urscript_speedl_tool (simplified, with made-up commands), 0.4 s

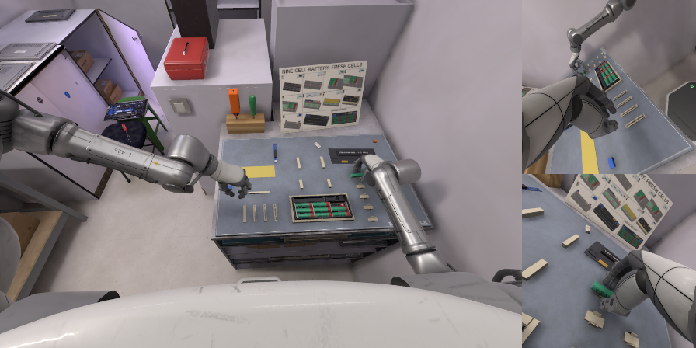R 418 713 465, 0 100 7, -5 -7 100, 26, tips 15 30 134, 25 72 135, 6 72 135, -11 44 71. L -85 604 315, 0 100 0, -100 0 -3, 12, tips 16 -36 134, 25 -65 135, 6 -65 135, -11 -44 71. Base. Camera 751, 0 84 55, 100 0 0

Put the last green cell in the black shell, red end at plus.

right: speedl(in_tool([0.000, 0.000, 0.000, 0.00, 0.00, 0.00]), a=5)
right: rq_move(221)
right: set_thumb([0.000, 0.011, 0.000])
right: set_index([0.000, -0.014, 0.000])
right: set_middle([0.000, -0.017, 0.000])
right: set_ring([0.000, 0.000, 0.000])
left: speedl(in_tool([0.000, 0.000, 0.000, 0.00, 0.00, 0.00]), a=5)
left: rq_move(225)
left: set_thumb([0.000, 0.000, 0.000])
left: set_index([0.000, 0.000, 0.000])
left: set_middle([0.000, 0.000, 0.000])
left: set_ring([0.000, 0.000, 0.000])
set_base([0.000, 0.000, 0.000])
